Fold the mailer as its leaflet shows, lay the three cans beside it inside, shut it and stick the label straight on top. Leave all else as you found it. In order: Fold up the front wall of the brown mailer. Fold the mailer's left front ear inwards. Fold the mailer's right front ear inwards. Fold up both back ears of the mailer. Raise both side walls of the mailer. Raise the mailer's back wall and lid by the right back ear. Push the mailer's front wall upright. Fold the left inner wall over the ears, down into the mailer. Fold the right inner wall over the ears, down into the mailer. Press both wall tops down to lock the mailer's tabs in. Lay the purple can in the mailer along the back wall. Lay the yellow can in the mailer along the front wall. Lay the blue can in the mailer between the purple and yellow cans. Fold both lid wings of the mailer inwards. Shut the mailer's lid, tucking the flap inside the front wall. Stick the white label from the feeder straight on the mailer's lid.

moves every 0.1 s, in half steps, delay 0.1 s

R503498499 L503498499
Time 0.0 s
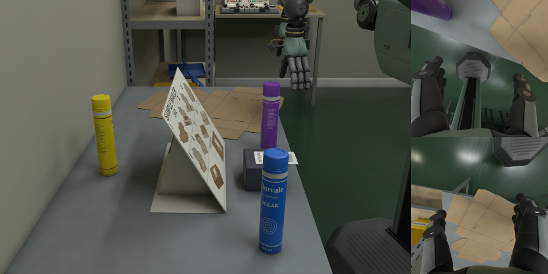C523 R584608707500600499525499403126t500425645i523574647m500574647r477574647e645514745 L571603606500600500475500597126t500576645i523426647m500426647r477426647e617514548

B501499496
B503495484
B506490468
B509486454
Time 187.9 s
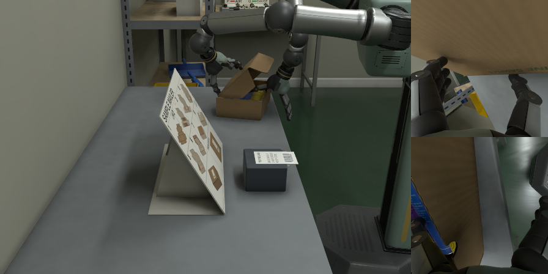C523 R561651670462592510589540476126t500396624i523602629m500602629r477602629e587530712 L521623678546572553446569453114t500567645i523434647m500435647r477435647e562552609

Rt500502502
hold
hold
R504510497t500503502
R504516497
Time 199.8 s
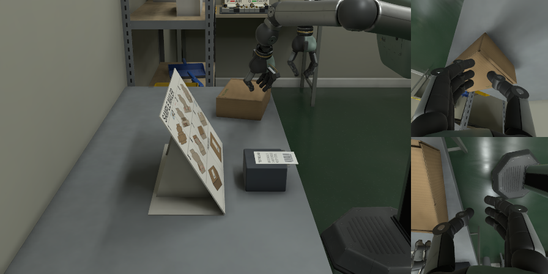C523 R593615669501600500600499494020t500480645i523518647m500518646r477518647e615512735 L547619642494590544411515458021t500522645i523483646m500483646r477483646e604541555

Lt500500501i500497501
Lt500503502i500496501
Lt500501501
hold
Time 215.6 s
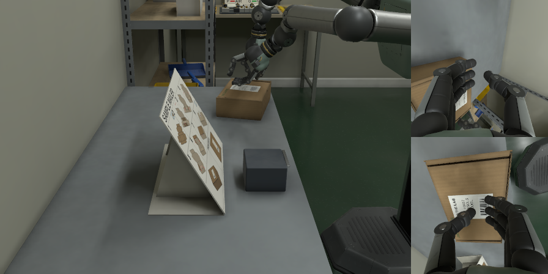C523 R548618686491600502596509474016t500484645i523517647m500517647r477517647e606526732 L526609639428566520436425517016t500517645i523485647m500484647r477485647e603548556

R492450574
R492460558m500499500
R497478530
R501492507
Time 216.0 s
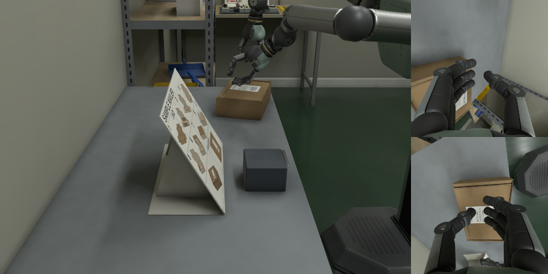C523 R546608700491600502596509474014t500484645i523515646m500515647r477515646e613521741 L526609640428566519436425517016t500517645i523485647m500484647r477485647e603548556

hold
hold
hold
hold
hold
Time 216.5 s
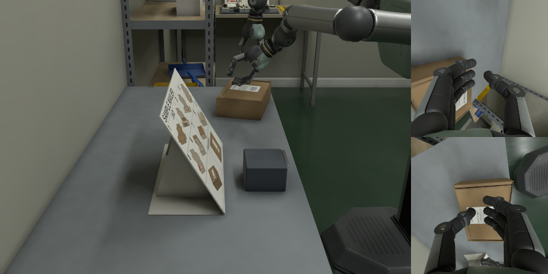C523 R546608700491600502596509474014t500484645i523515646m500515647r477515646e613521741 L526609640428566520436425517016t500517645i523485647m500484647r477485647e603549556

R504498497
hold
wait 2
R519480511t500496500i500504500m500504500r500504500 L509472491t500503500i500496500m500497500r500496500
R537460524t500492500i500507500m500507500r500507500e528476524 L517442484t500507500i500492500m500494500r500493500
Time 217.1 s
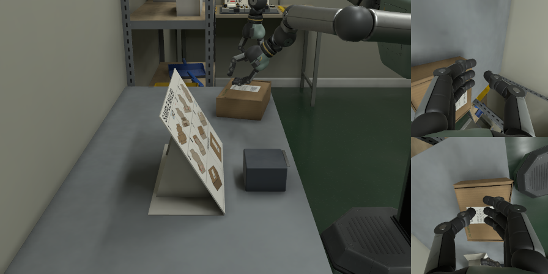C523 R547607700491600502596509474014t500484645i523515646m500515647r477515646e614520742 L526609640428567519436425517016t500517645i523485647m500484647r477485647e603548555

R556440535t500489500i500510500m500510500r500510500e547458531 L524416478t500510500i500490500m500490500r500490500
R563434541t500488500i500511500m500512500r500511500e557454534 L527406475t500512500i500488500m500489500r500489500
R557440538t500490500i500509500m500510500r500509500e552464531 L523412475t500510500i500491500m500491500r500491500
R545452530i500506500r500506500e540472519 L516432481i500494500m500494500
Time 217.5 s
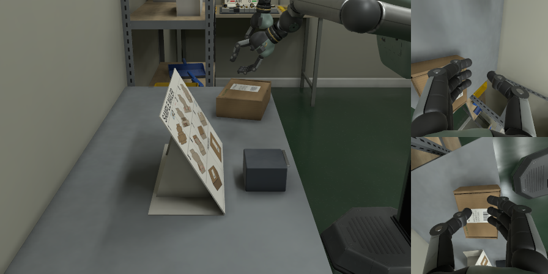C523 R558595708490600502596510474036t500473645i523526646m500526647r477526646e626511751 L530591635428566520436425517036t500527645i523474647m500474647r477474647e607538550

R524474516e520482505 L507464490
R507492503501500498500m500501500 L503488495
R501500498
hold
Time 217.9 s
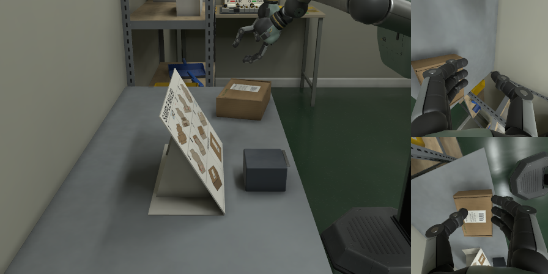C523 R562590711491600502596509474045t500468645i523530646m500531647r477530646e629509752 L532584633428566520436425517044t500532645i523470647m500470647r477470647e608536550

hold
L504496500
hold
hold
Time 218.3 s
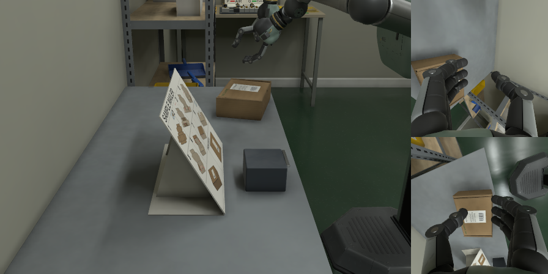C523 R562590711491600502596509474045t500468645i523530646m500531647r477530646e629509752 L532584633428566520436425517045t500532645i523470647m500470647r477470647e608535550

hold
hold
hold
hold
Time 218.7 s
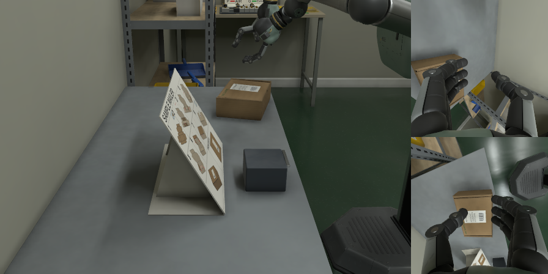C523 R562590711491600502596509474045t500468645i523530646m500531647r477530646e629509752 L532584633428566520436425517045t500532645i523470647m500470647r477470647e608536550

hold
hold
hold
hold
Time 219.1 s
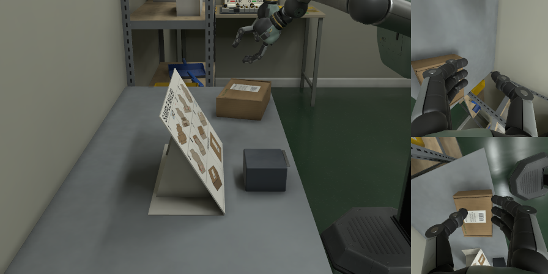C523 R562590711491600502596509474045t500468645i523530646m500531647r477530646e629509752 L532584633428566520436425517045t500532645i523470647m500470647r477470647e608536550

done
